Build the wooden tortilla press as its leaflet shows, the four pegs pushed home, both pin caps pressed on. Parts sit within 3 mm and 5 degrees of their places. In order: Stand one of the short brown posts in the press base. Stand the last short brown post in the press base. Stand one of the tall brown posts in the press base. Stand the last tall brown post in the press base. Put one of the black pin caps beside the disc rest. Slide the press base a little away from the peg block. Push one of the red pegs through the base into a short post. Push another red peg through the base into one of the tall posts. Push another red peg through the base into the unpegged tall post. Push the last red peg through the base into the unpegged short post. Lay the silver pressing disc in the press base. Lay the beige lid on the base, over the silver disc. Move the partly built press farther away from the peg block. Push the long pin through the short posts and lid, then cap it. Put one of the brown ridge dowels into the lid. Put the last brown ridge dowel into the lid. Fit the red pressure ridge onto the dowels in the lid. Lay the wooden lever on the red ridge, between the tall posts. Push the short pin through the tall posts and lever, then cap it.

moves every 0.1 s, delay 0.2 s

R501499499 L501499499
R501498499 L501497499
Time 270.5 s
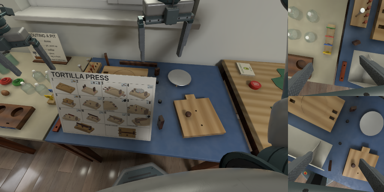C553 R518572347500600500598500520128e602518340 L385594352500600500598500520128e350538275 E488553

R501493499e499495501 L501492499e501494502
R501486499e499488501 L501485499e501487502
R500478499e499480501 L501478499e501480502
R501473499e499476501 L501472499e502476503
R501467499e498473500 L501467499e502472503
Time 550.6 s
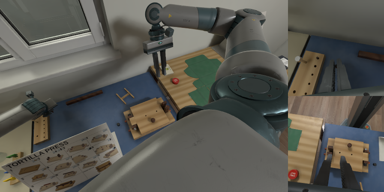C557 R525621358518591461409500459023e596563366 L355682342462584538573502568006e362586242 E461557

L564492521498512498500e515499526
L564493519499512498500e516500527
L565494517499512498500e517501526
L565494516499512498500e519501527
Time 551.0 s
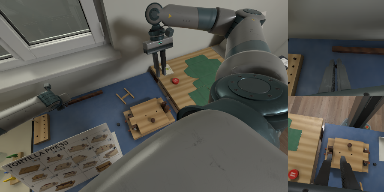C557 R525621358518591462409500459023e596563366 L378679350470586541583502556006e367585251 E461557

L566495513499512499500e520502526
L566496512499512499500e521503525
L567497510499512499500e522504524
L567497508499512498500e523505524
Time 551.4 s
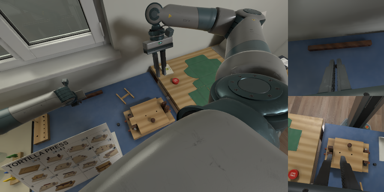C557 R525621358518591462409500459023e596563366 L401678356478587544590501543006e373585260 E461557

L567497506500512498500e524506523
L567497505501512499500e525506523
L567498503501512499500e526506522
L568498501501513499500e528507522
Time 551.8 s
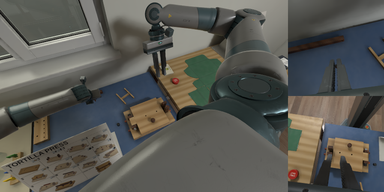C557 R525621358518591462409500459023e596563366 L425677359486588546595500530006e381587268 E461557

L568499499501512499500e529507521
L568499497501512499500
L567499495501512499500
L567499494502512499500
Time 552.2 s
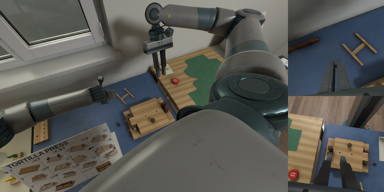C557 R525621358518591462409500459023e596563366 L449677359494587549599499515006e391590276 E461557

L567499493502512499500e533508518
L567501491502512499500e534508517
L566501489502513500500e535508516
L566502486503513500500e535510514
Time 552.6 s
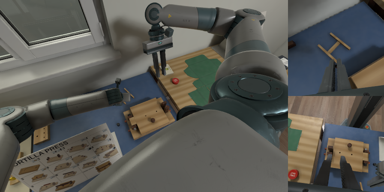C557 R525621358518591462409500459023e595563366 L473677357502586551600498500006e402593282 E461557

L566502484503513500500
L565503482503512499500
L564505479503513499500e536513508
L562507477504513500500e536515505
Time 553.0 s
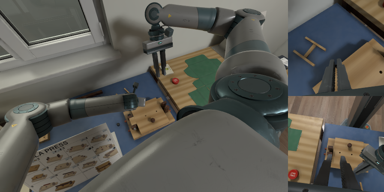C557 R524621358518591462409500459023e595563366 L497678352510585552599498484006e415597286 E461557

L557508476504513500500e532524497
L549509477503511500500e527529491
L536507481502509499500e519530487
L524505486502506500500e513526486
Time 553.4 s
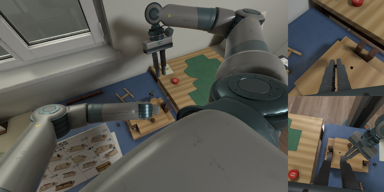C557 R524621358518591462409500459023e595563366 L517682344518582554595499469006e426604286 E461557

L512503492e507518490
L504501496501501500500
hold
L500499499
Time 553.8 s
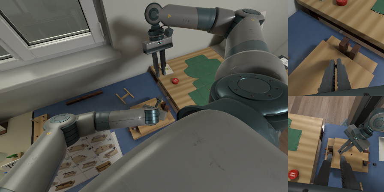C557 R524621358518591462409500459023e595563366 L524683341521582554593500464006e429611282 E461557

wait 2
L500499499
L500500500
hold
L501501501
L501501500500501500500
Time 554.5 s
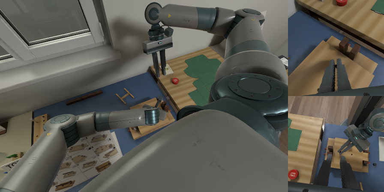C557 R524621358518591462409500459023e595563366 L524683341521581554593500464006e430612282 E461557

L501502500
L500503499
L500504499
L500505499
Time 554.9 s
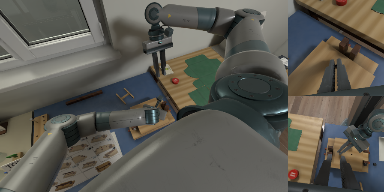C557 R524621358518591462409500459023e595563366 L524684342521582554593500464006e430612282 E461557

L500505499
L500505499
L500505499
L500504499
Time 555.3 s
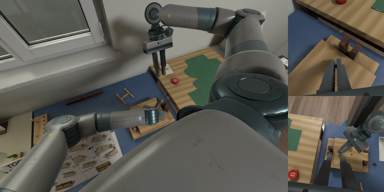C557 R524621358518591462409500459023e595563366 L524686342521582554593500463006e430613281 E461557

hold
L500501498
L500499499
hold
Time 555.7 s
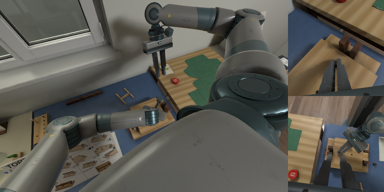C557 R524621358518591462409500459023e595563366 L524688342521581554593500463006e431614281 E461557

hold
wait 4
L500499498500500500510
hold
hold
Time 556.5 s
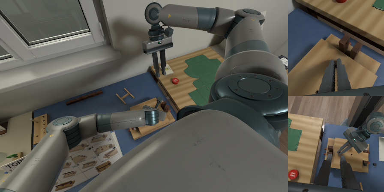C557 R524621358518591462409500459023e595563366 L524688342521582554593500463006e431613281 E461557

hold
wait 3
L499494498
L498488496
L494479495500499500500
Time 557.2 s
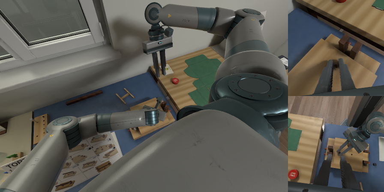C557 R524621358518591462409500459023e595563366 L524688342521582554593500463016e430613281 E461557

L488474496499498500500
L478476501499497499500
L467483507498496499500e474485502
L454491514497494499500e468485499
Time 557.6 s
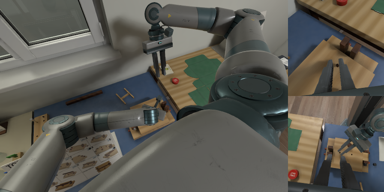C557 R524621358518591461409500459023e595563366 L521681341521582553594499465016e426610282 E461557

L445498520496492499500e466485497
L440501522496491499500e466488493
L439502521496491499500e467488492
L438502519496491499500e468488491
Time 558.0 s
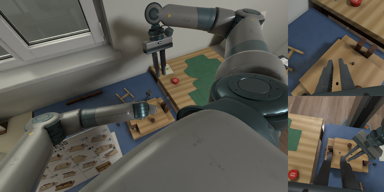C557 R524621358518591461409500459023e595563366 L505678346518584552596497472016e414605281 E461557

L437503518496491499500e470488491
L437502517496490499500e471487491
L436503516496490500500
L436502514496490500500
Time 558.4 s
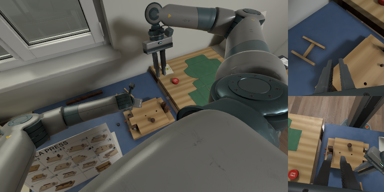C557 R524621358518591462409500459023e595563366 L483679354513586549598495483016e402601277 E461557

L435503511496490500500
L436502509497490499500
L435502507497490500500e477490488
L434502505497490500500e478489488
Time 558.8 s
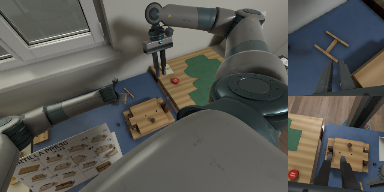C557 R525621358518591461409500459023e595563366 L460680359508589546600493496016e393598272 E461557

L435502503497490500500e479489488
L435502500497490500500e480491487
L434502498497489500500e481492487
L434502496497489500500
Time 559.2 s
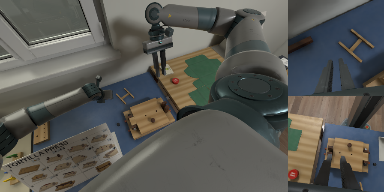C557 R525621358518591462409500459023e596563366 L437682361503590543599493509016e385594267 E461557

L434503493497489500500
L435502491498490501500
L435502489498490501500e483494484
L435502487498490501500e484493484
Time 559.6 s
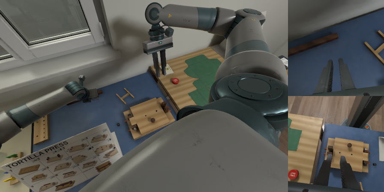C557 R525621358518591462409500459023e596563366 L414683360497592539597493522016e378592261 E461557

L436502485498489500500e485494484
L436502482498489501500e485495482
L436502480498489501500e486497483
L437502478498490501500e487497483
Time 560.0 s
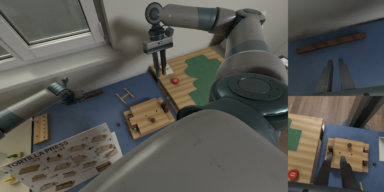C557 R525621358518591462409500459023e596563366 L391684356492593536594495534016e371590255 E461557

L438502477498490501500e488497483
L439502475499490501500e488497483
L440502474499490501500
L439502472499490501500
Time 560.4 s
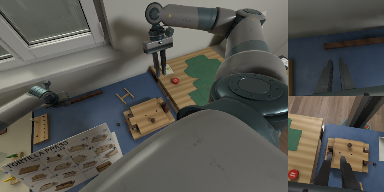C557 R525621358518591462409500459023e596563366 L368685349487594532589497546016e366588248 E461557

L440502471499490501500
L444502472499491501500
L448501473499491502500e494498489
L459500478499493502500
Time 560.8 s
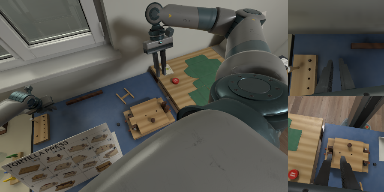C557 R525621358518591462409500459023e596563366 L347686340482594529582498557016e362588241 E461557

L471500484500495501500
L485500491
hold
hold
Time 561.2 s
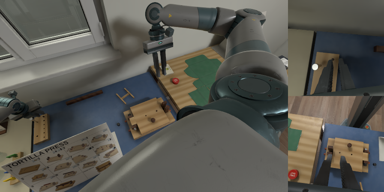C557 R525621358518591462409500459023e596563366 L333687333479594527578499563016e361587238 E461557

hold
L500501499
L499505500
L498510502
L497514503
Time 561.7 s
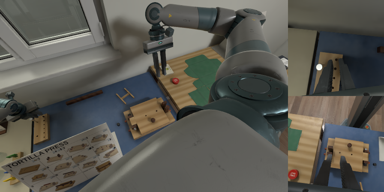C557 R525621358518591462409500459023e596563366 L332687332479594527577499563016e361588238 E461557

L497517504
L497518504500500500500
L497515503
L498511502500500500500
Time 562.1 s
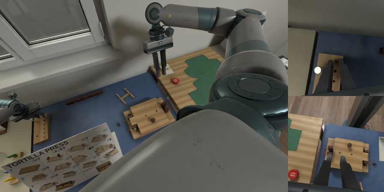C557 R525621358518591462409500459023e596563366 L331693334479594527577499563016e365592242 E461557

hold
hold
hold
L500499499500500500484
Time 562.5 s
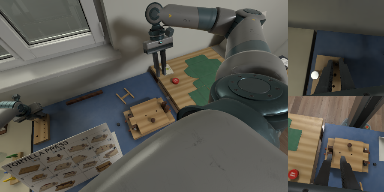C557 R525621358518591462409500459023e596563366 L330697335479594526577499563016e367594244 E461557

hold
hold
hold
hold
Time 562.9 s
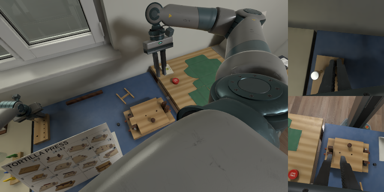C557 R525621358518591462409500459023e596563366 L330697335479594526577499563006e367594245 E461557

hold
L500496498
L501492498
L502484498
L505477499500501500500
L514470500499503499500e489481495
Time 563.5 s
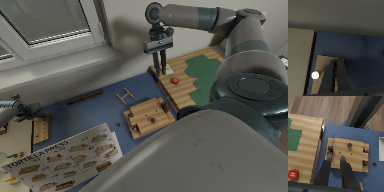C557 R525621358518591461409500459023e596563366 L330695335479594526577500563006e366593243 E461557

L524466501499505499500e488479494
L537464502498506498500e489478494
L547465502498508498500e490479495
L555468501498508498500
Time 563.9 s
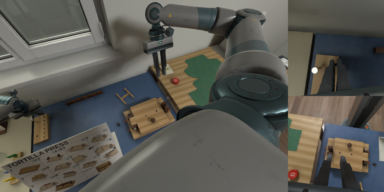C557 R525621358518591461409500459023e596563366 L337684336481594526580500559006e361586240 E461557

L559472500498509499500
L561477499499508499500
L563482499499508499500
L564485499499508499500e503495509
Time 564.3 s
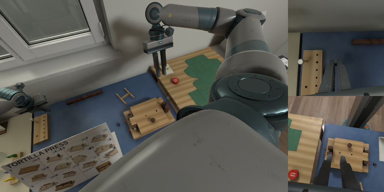C557 R525621358518591461409500459023e596563366 L357673336484595527586500551006e358580238 E461557

L565487499499508499500e505496513
L565490499500508499500e507498515
L565493498500508499500
L566494498500508499500
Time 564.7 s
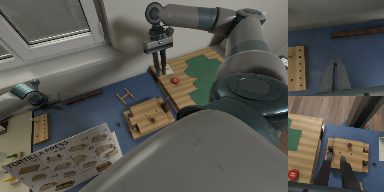C557 R525621358518591461409500459023e596563366 L380669336487595527591500543006e359578242 E461557

L565495497500508499500
L565495497500508499500
L565496497500508500500e517506526
L565497497500507500500e519505528
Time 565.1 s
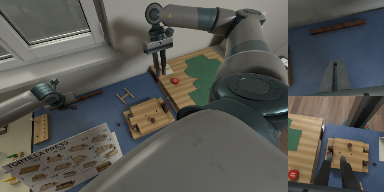C557 R525621358518591461409500459023e596563366 L403667336491595529594499533006e363581248 E461557

L565498497500507500500
L565499497501507499500
L565500497501508500500
L565501497501508500500
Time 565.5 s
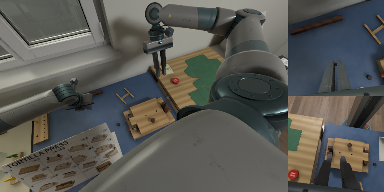C557 R525621358518591462409500459023e596563366 L426666335493595530597499525006e371583258 E461557

L565501497501508500500e534511532
L565502497501508500500e535510531
L565504497501508500500e538511530
L565506497501508500500e541514528
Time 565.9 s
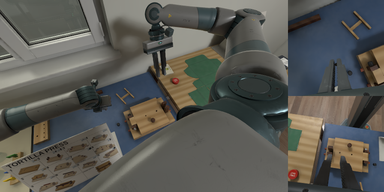C557 R525621358518591462409500459023e596563366 L450667335496595531599499515006e382587269 E461557

L565507497501508500500e543515527
L564509497501508500500e545516525
L563512497501508500500e546516522
L562515497502508500500e547517519
